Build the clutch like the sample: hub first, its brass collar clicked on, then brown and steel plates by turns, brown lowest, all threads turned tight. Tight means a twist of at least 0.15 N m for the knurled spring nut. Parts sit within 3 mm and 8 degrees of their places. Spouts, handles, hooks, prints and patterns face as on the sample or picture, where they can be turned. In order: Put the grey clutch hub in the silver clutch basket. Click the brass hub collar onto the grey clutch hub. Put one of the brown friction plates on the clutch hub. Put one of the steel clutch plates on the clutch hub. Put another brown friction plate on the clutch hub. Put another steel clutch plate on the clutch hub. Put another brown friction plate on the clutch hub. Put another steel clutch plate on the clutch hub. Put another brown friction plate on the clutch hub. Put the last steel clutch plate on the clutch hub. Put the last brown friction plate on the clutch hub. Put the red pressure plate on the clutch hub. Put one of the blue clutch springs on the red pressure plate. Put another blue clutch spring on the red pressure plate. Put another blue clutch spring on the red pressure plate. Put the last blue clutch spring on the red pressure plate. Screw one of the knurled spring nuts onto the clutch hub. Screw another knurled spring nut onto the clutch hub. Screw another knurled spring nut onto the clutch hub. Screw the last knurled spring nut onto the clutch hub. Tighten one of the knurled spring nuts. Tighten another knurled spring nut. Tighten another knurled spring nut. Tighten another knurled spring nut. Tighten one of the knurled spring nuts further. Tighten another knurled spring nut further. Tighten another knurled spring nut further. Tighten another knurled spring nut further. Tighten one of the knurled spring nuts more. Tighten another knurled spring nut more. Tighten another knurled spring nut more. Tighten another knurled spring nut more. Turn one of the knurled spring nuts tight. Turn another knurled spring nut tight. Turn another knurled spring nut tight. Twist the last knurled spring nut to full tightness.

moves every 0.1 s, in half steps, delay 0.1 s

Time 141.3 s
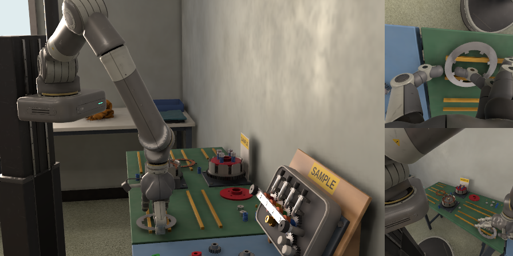C513 R474646562499600503482497598024t500475658i530622659m500522660r470619662e426490572

hold
Rr500506495
Rr500507494
Rt500504500i500502498m500496500r500505495
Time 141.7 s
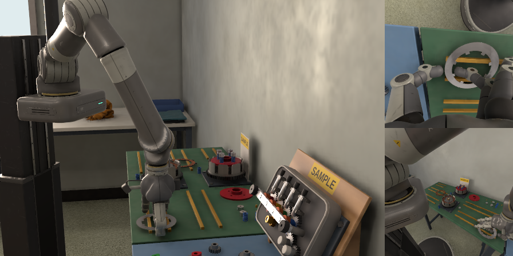C513 R474646562499600503482497598024t500475658i530622659m500522660r470620661e427491572

Rt500505500m500495500r500502498
Rt500505500m500495500
Rt500504500i500503497m500495500
Rt500503500m500495500
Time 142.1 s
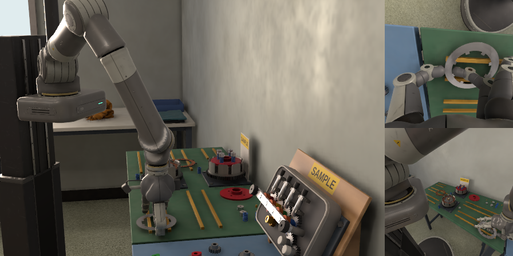C513 R474646562499600503482497598014t500480658i530621660m500518660r470625657e427491572

Rt500499499m500495500
Rm500495500
Rt500498500m500495500
Rm500495500
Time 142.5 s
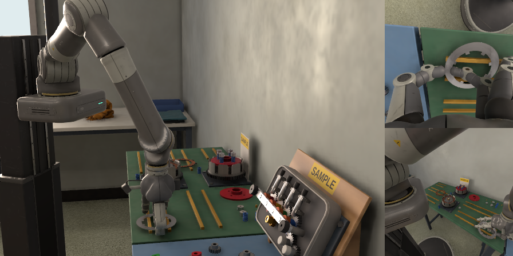C513 R474646562499600503482497598008t500480658i530621660m500512660r470625657e427491572

Rt500503499i500503497m500497498r500498502
Rt500504498i500499500m500497497r500494505
Rt500506498i500498502m500496497r500493506
Ri500498501m500497499r500493506
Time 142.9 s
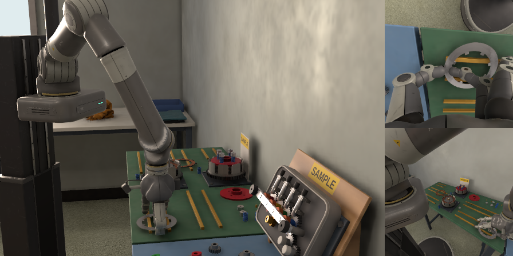C513 R474646562499600503482497598006t500481657i530618663m500510659r470621660e427491572

Rt500504499m500496499r500493505
Rr500496503
Rm500495498
R500498500r500496503
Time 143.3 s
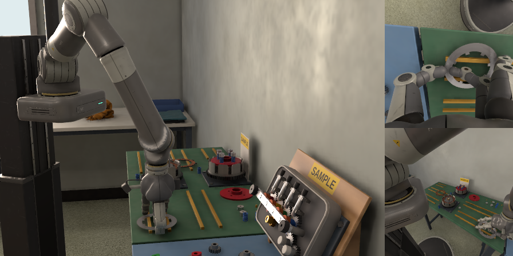C513 R473646562499600504482496598004t500482657i530614666m500510660r470616664e426491572

R500492500
R500488498r500497502
R500484500
R500482502
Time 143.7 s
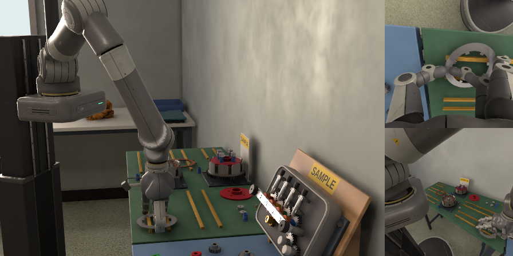C513 R473645562499600503482496598004t500483657i530612667m500510661r470613666e426490572

R500480504
R501466508500498500500
R500452520500496500500
R500448546502494500500
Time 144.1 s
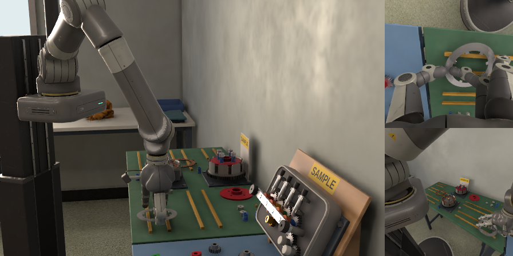C513 R474638563499600503481497598004t500483657i530612667m500510661r470612667e424485574

R502452572502492500500
R503460588500492500500
R504466596500494500500
R504470600502492502500
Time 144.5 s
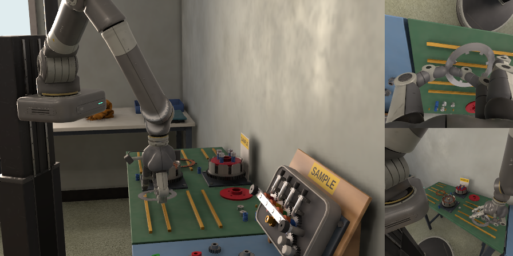C513 R474628580500600503476497597004t500483657i530612668m500510661r470612667e424474582

R502470598502492502500
R502470598500494500500
R502470598500492500500
R502470598502492502500
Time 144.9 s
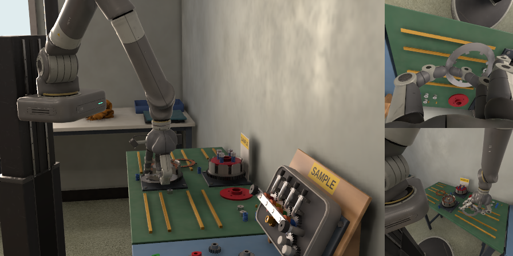C513 R475621602500600502471498596004t500483657i530612668m500510661r470612667e429465595

R502470596502492502500
R504470598502492500500t500501500m500495496
R504470598502492500500
R502470598502492500500
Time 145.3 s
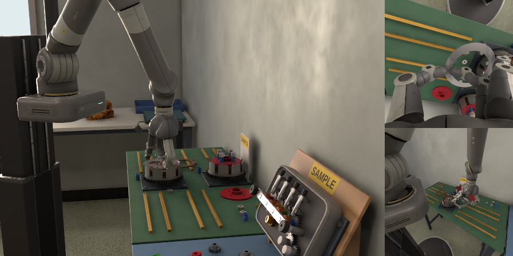C513 R475614624499600503465497594004t500483657i530612667m500510661r470612667e431459607

R502472596502494502500
R504474596502494502500
R504480592500492500500
R502498576500492500500
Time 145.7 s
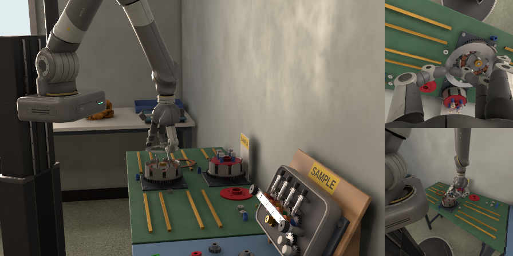C513 R476608645499600503460497592004t500483657i530612668m500510661r470612667e432454618

R501518556502494500500
R501532538502494500500
R502542524502494500500
R501546516502496500500
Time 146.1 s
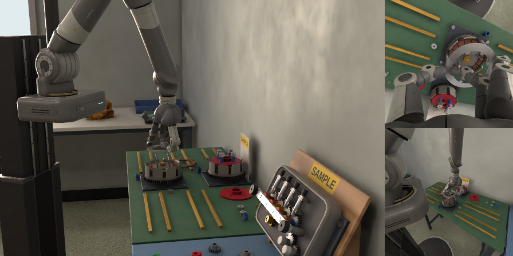C513 R476613657499600503455497589004t500483657i530612668m500510661r470612667e439456626

R501546510500496500500
R500536506
R498524504502498500500
R498512500
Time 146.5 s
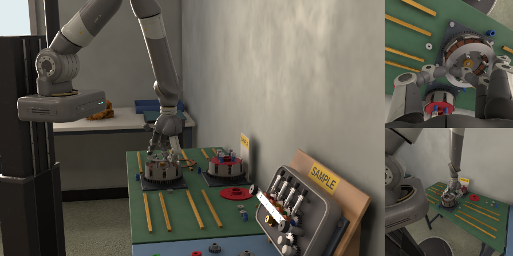C513 R477622659498600503453497588004t500483657i530612668m500510661r470612667e447462630

hold
R500498500
hold
hold
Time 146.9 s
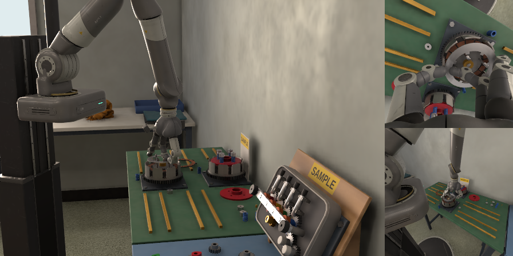C513 R477623659498600503453496588004t500483657i530612668m500510661r470612667e449463630

Rm500494495
hold
hold
R500506500498498500500
R500512500498496500500
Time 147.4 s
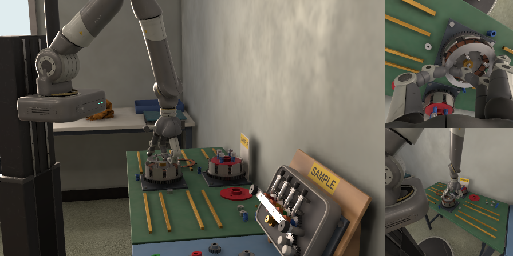C513 R477623659498600503453496588004t500483657i530612667m500510660r470612667e449463630

R500516502498496500500
R500516500500496500500
R500514500
R500510500
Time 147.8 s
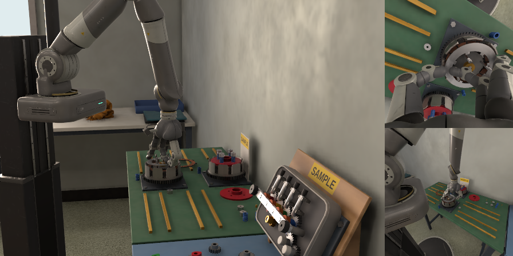C513 R476627659498600502450497587004t500483657i530612667m500510660r470612667e451465633

R500504500
hold
hold
Rt500501500i500501500m500497498
